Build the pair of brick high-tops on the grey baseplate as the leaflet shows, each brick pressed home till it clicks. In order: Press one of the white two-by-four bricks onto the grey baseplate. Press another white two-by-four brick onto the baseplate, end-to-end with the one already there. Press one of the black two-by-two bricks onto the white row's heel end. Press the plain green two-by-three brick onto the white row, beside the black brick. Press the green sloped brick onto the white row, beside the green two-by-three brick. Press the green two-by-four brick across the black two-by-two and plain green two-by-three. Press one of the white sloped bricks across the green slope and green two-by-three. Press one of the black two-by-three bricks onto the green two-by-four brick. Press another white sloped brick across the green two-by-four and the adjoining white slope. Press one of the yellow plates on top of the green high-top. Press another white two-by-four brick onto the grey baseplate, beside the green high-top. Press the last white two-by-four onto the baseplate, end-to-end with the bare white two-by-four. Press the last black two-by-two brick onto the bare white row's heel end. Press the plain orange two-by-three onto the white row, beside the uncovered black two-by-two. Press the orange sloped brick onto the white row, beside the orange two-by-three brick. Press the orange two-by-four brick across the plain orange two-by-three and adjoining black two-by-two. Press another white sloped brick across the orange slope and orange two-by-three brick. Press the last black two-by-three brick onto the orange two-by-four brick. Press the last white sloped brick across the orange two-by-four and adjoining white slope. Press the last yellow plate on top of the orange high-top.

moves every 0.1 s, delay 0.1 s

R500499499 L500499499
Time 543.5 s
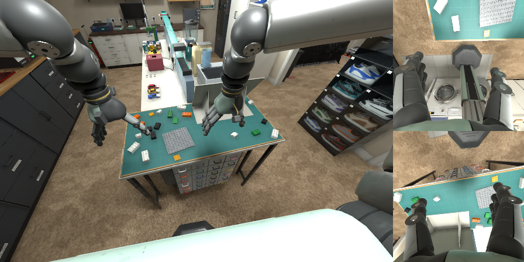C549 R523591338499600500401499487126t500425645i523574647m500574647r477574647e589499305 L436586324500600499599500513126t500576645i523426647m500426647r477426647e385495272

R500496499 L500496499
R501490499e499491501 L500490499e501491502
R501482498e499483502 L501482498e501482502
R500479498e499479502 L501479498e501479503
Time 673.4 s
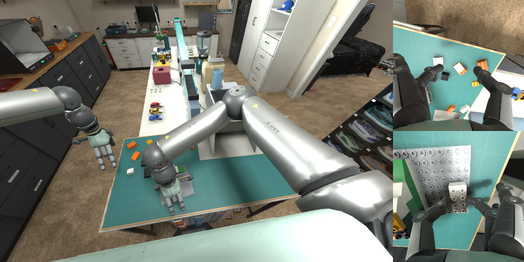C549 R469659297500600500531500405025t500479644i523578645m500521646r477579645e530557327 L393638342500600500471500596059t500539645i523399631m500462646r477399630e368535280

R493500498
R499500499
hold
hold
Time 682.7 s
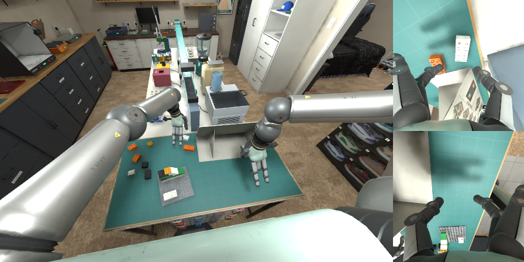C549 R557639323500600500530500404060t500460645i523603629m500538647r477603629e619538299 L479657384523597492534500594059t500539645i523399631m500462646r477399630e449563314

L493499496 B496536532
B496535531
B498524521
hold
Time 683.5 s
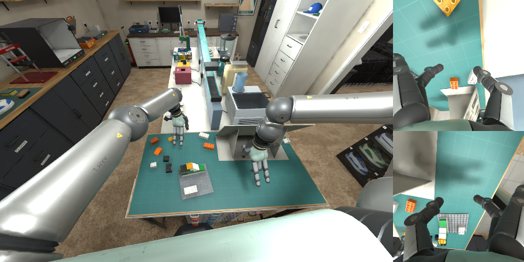C549 R557639323499600500529500404060t500460645i523603629m500538647r477603629e619539298 L480657384522597491534501594059t500539645i523399631m500462646r477399630e450563314

hold
hold
hold
hold
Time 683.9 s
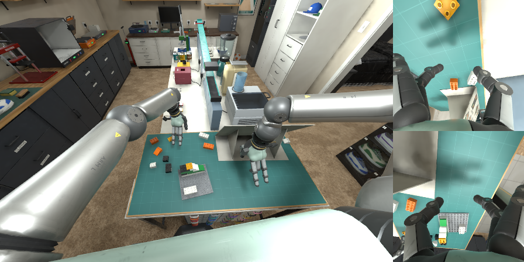C549 R557638323500600500529500404060t500460645i523603629m500538647r477603629e620538299 L479657385523597491534500594059t500539645i523399631m500462646r477399630e451563314

hold
R491496499 L491496494
R478491499 L480492489501500501500
R464486500 L467487483501500503500
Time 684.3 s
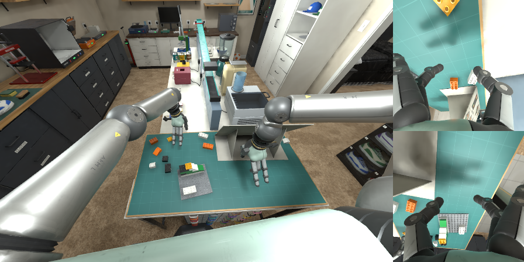C549 R555638323499600500529500404060t500460645i523603629m500538647r477603629e617538300 L478657384522597491534501594059t500539645i523399631m500462646r477399630e447561314

R455483501 L460484477501500504500
R451482501e459484529 L456483475502500505500
R449482503e454483528 L456483473501500505500
R450482509500502500500e452486525 L456485472501500505500
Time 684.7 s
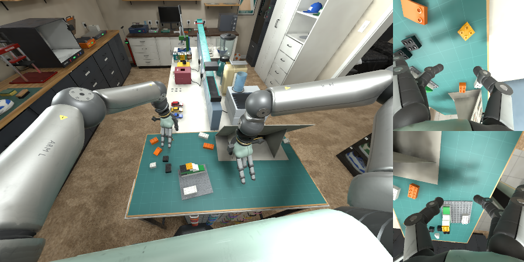C549 R541633324500600500529500404060t500460645i523603629m500538647r477603629e605532312 L465652378518598494534500594059t500539645i523399631m500462646r477399630e423549315

R453483516500505500500e453482519 L455487473501500505500
R461484529500510500500e458481513 L453490474501500506500
R472484541501514500500e469486508 L453491474501500506500
R483486548501516501500e476495506 L455493475501500505500
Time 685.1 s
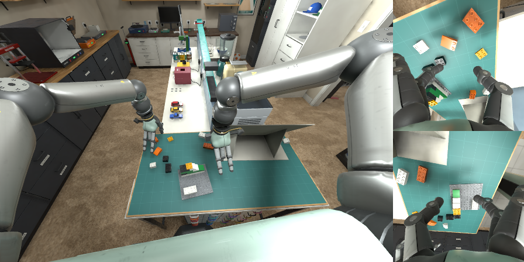C549 R518625333501600499521499402060t500460645i523603629m500538647r477603629e585524321 L442645366509600497534500594059t500539645i523399631m500462646r477399630e402540308

R490489551501517501500e480500506 L458495476501500505500
R495499552501518501500e478506508 L466497480501500504500
R497511550501517500500 L476497486501501503500
R497525545500514500500 L485499491
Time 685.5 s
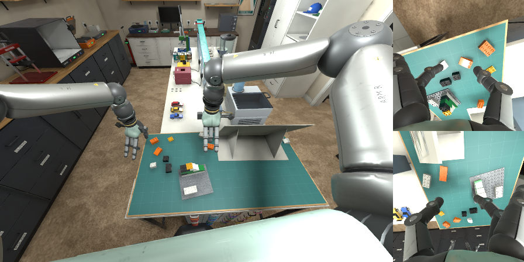C549 R513621355500600500495500400060t500460645i523603629m500538647r477603629e575523324 L424643357502600500534499594059t500539645i523399631m500462646r477399630e388536300

R497536538501512500500 L493499495500500501500
R498542534501511500500
R498543532501511500500
R498542529502510500500 L501499499
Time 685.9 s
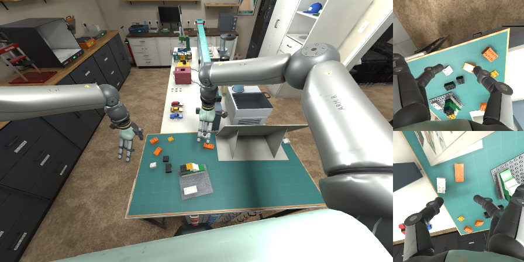C549 R512635374500600499475499403060t500460645i523603629m500538647r477603629e564535329 L419643354500600500534500594059t500539645i523399631m500462646r477399630e385535297

R498540526502509500500
R499533522501507500500
R499524516501505500500
R499514508501503500500
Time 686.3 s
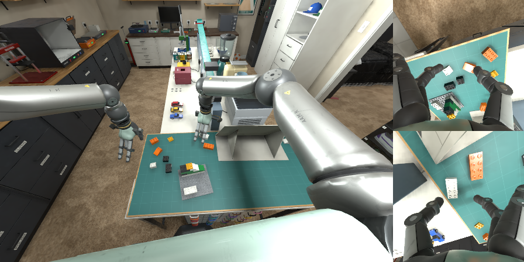C549 R511652386500600499462499408060t500460645i523603629m500538647r477603629e551549331 L419643354500600500534500594059t500539645i523399631m500462646r477399630e385535297

R500507502
R502502500
hold
hold
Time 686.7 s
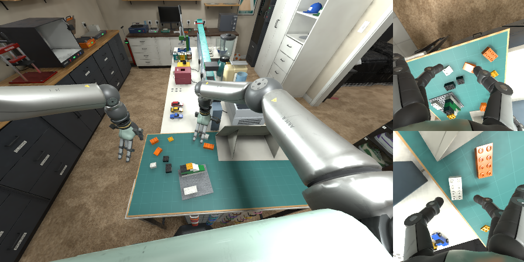C549 R510657389500600499459500409060t500460645i523603629m500538647r477603629e547554330 L419643354500600500534500594059t500539645i523399631m500462646r477399630e385535297

hold
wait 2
R502499498 L501499500
hold
hold
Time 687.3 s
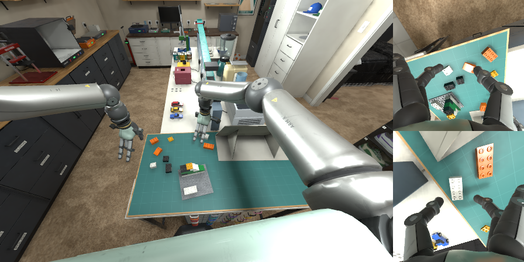C549 R511657390500600500459500409060t500460645i523603629m500538647r477603629e547554331 L419643355500600500534500594059t500539645i523399631m500462646r477399630e385536297

hold
R502507499t500503500m500496500 L501500499
R503515500t500505500m500495500
R503522500m500495500 L501499499
R502524500t500505500m500495500
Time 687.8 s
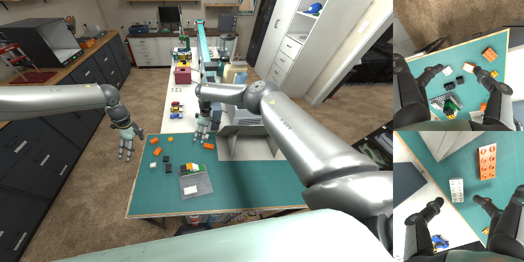C549 R511660390500600500459500409056t500462645i523603629m500536647r477603629e545556330 L419643355500600500534500594059t500539645i523399631m500462646r477399630e385536297

R501521499501500500500t500505500m500495500
R501513499t500505500m500495500
R502505498t500505500m500495500
Rt500505500m500495500
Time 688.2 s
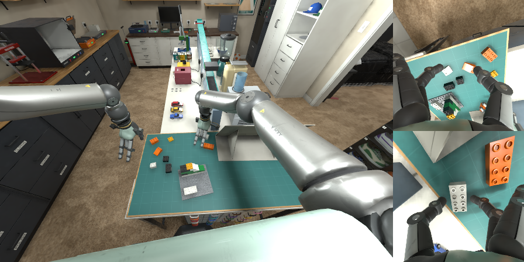C549 R511669391500600500459500409046t500467645i523603629m500530647r477603629e542563329 L419643355500600500534500594059t500539645i523399631m500462646r477399630e385536297

Rt500505500m500495500
Rt500506500m500495500
Rt500506500m500495500
Rt500506500m500495500
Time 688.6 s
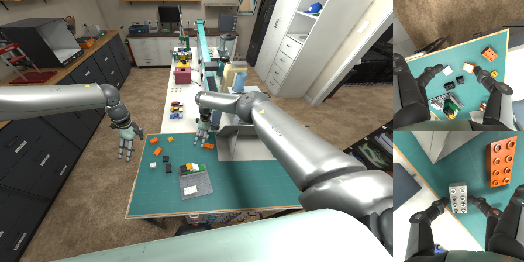C549 R511670391500600500459500409035t500472645i523603629m500525647r477603629e542563329 L419643355500600500534500594059t500539645i523399631m500462646r477399630e385536297

Rt500506500m500495500
R501498497t500506498m500491497
R501491497t500517493i500497502m500473488r500497502
R499484495500498500500t500528487i500494505m500458476r500494505
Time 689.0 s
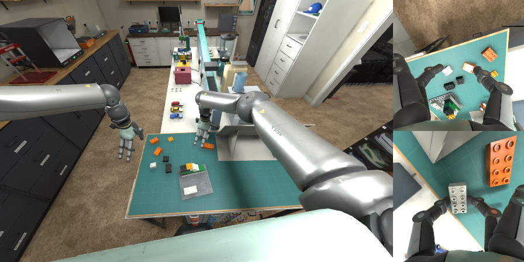C549 R511670391500600500459500409028t500476645i523603629m500522647r477603629e542563329 L419643355500600500534500594059t500539645i523399631m500462646r477399630e385536297

R491480484500492500500t500531484i500494505m500455472r500493505
R482482471500485500500i500494505r500494505
R475489463500479500500i500494505r500494505
R472497460499476500500i500493505m500455472r500493505
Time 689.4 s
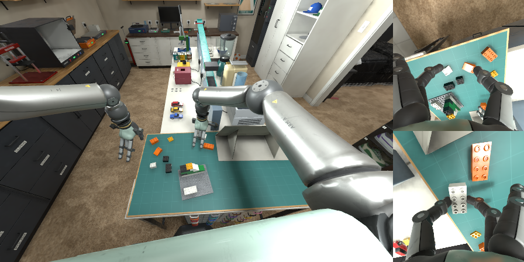C549 R506662384500600501471501404025t500478644i523597634m500521646r477596634e548555330 L419643355500600500534500594059t500539645i523399631m500462646r477399630e385536297

R471503460499477501500i500493505
R473507463500478501500t500529486r500494504
R479509470500482500500i500495503r500493504
R485507477500487500500
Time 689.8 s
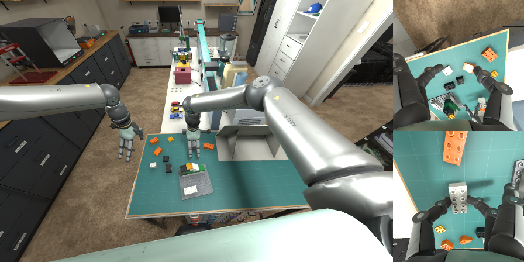C549 R492664366499600501509501400025t500479644i523589640m500521646r477588640e547552331 L419643355500600500534500594059t500539645i523399631m500462646r477399630e386536297

R492504486499493500500
R497501493499497501500i500498501r500496502
R499500497500499501500
Ri500497501r500497501
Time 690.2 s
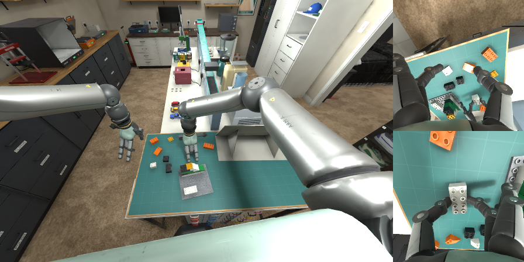C549 R489666362499600500519500402025t500479644i523585642m500521646r477582643e544553330 L419643355500600500534500594059t500539645i523399631m500462646r477399630e386536298

R501499499
Ri500497501r500497501
Ri500496502
hold
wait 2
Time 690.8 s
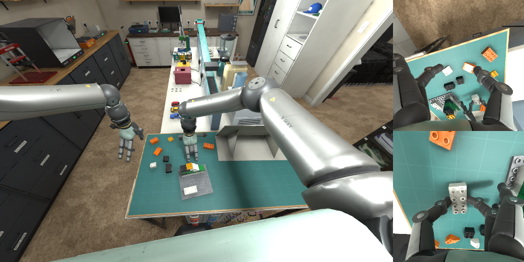C549 R488666361499600500519500402025t500479644i523579645m500521646r477579645e544553330 L419643355500600500534500594059t500539645i523399631m500462646r477399630e386536297

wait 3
R501500499
R501501499
R501503499500499500500
R501505499
R501505499
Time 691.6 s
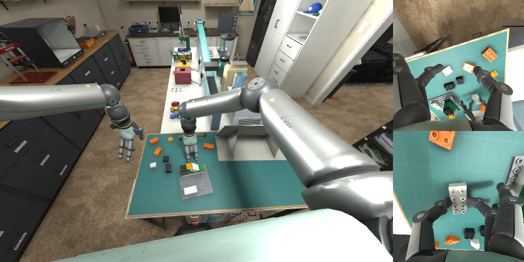C549 R488667362499600500519500402025t500479644i523579645m500521646r477578645e544553330 L419643355500600500534500594059t500539645i523399631m500462646r477399630e385536297

R501505499
R502504499
R502503499
hold
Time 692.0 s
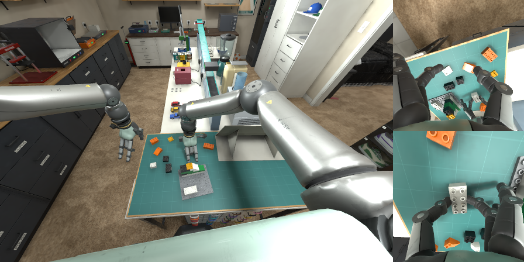C549 R488669362499600500520500402025t500479644i523579645m500521646r477578645e543555330 L419643355500600500534500594059t500539645i523399631m500462646r477399630e386536297

R501500499
R501500499
hold
hold
Rt500523490i500499500m500464481
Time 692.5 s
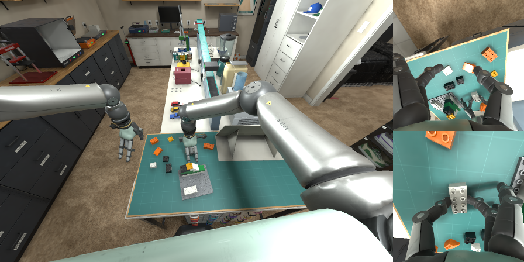C549 R488670362499600500520500402025t500479644i523579645m500521646r477578645e543556330 L419643355500600500534500594059t500539645i523399631m500462646r477399630e386536297

Rt500508498m500486496
Rt500499500i500501500m500500501
Ri500501500m500501500
hold
Rt500500499m500500499
Rt500498500m500502500
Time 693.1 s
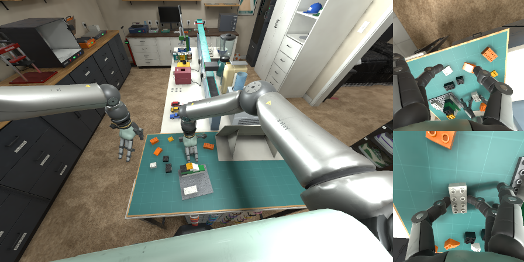C549 R488670362499600500520500402029t500476644i523579645m500523647r477578645e543556330 L419643355500600500534500594059t500539645i523399631m500462646r477399630e386536298

Rt500493500i500508496m500507500r500508496
Rt500487500i500513492m500512500r500514492
Rt500486501i500517489m500512500r500514492
Ri500515489m500510500r500513491
